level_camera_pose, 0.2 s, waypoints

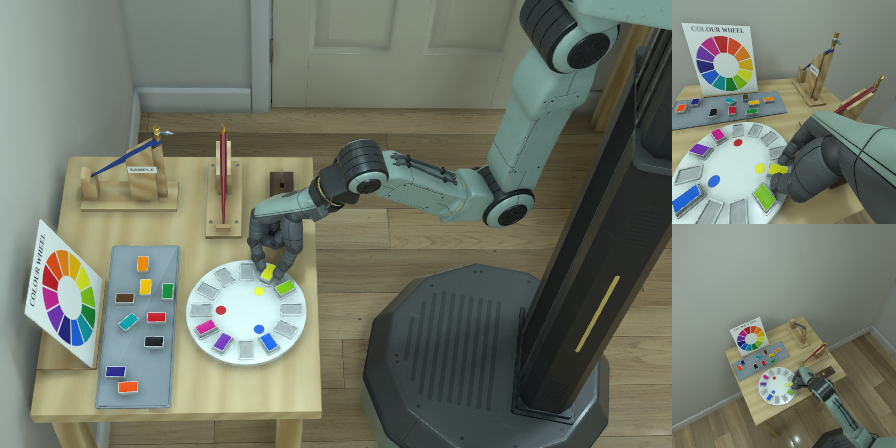R -31 1423 922, -13 88 -46, -84 15 53, 5, tips 20 38 149, 21 72 150, 8 53 83, -13 50 74. Camera 1460, 5 81 58, 100 -6 0
R492856480487588454416515553005t500500500i500500500m500500500r500500500

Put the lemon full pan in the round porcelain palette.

R492856480485588454416514553000t501505499i501496499
